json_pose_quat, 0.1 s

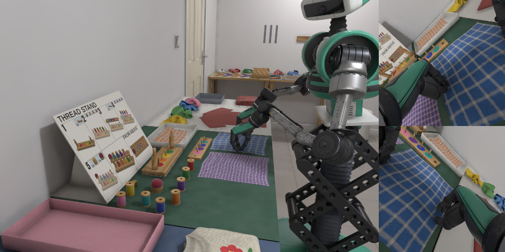R 379 -150 15, 2 3 -100, 99 14 3, 15, tips 15 18 124, 21 47 125, 4 49 125, -13 48 122, -28 50 109. L 389 57 15, 3 -3 -100, -99 14 -4, 0, tips 15 -33 123, 20 -45 124, 4 -47 124, -13 -47 122, -28 -49 109. Base. Camera 331 1307 496, 21 -93 -30, -97 -22 1
{"right": {"position": [0.379, -0.150, 0.015], "rotation": [0.001, -0.654, -0.756, -0.019], "gripper": 0.015, "thumb": [0.015, 0.018, 0.124], "index": [0.021, 0.047, 0.125], "middle": [0.004, 0.049, 0.125], "ring": [-0.013, 0.048, 0.122], "little": [-0.028, 0.050, 0.109]}, "left": {"position": [0.389, 0.057, 0.015], "rotation": [0.003, -0.655, 0.755, -0.022], "gripper": 0.000, "thumb": [0.015, -0.033, 0.123], "index": [0.020, -0.045, 0.124], "middle": [0.004, -0.047, 0.124], "ring": [-0.013, -0.047, 0.122], "little": [-0.028, -0.049, 0.109]}, "base": [0.000, 0.000, 0.000]}

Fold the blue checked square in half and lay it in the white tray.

{"right": {"position": [0.380, -0.150, 0.012], "rotation": [0.000, -0.654, -0.756, -0.020], "gripper": 0.000, "thumb": [0.016, 0.040, 0.120], "index": [0.020, 0.041, 0.122], "middle": [0.004, 0.045, 0.123], "ring": [-0.013, 0.047, 0.122]}, "left": {"position": [0.390, 0.057, 0.013], "rotation": [0.004, -0.655, 0.755, -0.023], "thumb": [0.017, -0.046, 0.119], "index": [0.019, -0.039, 0.121], "middle": [0.005, -0.043, 0.123]}}
